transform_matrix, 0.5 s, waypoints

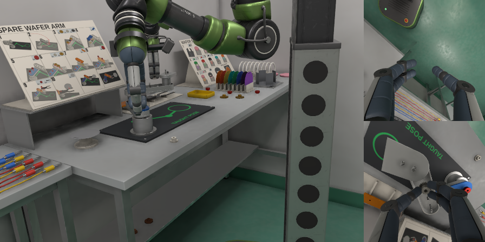R 444 -158 185, -2 7 -100, -39 92 8, 10, tips 0 -13 145, 12 14 147, -12 13 147. L 262 461 229, 0 -1 -100, -37 93 -1, 31, tips 0 25 145, 12 -24 146, -12 -24 146. Base. Camera -12 1098 403, 26 -92 -30, -97 -25 -6
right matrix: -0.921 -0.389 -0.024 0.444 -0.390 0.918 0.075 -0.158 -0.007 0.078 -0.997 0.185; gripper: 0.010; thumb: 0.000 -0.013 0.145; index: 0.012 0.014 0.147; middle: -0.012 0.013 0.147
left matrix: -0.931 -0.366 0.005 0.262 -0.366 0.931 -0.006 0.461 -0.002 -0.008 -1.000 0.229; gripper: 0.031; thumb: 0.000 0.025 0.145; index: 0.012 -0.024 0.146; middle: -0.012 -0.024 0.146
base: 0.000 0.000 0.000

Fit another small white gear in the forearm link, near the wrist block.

right matrix: -0.927 -0.375 -0.023 0.444 -0.376 0.924 0.070 -0.167 -0.005 0.074 -0.997 0.174; gripper: 0.000; thumb: 0.000 -0.008 0.143; index: 0.012 0.010 0.145; middle: -0.012 0.008 0.145
left matrix: -0.931 -0.366 0.005 0.262 -0.366 0.931 -0.007 0.461 -0.002 -0.008 -1.000 0.229; thumb: 0.000 0.025 0.146; middle: -0.012 -0.025 0.146
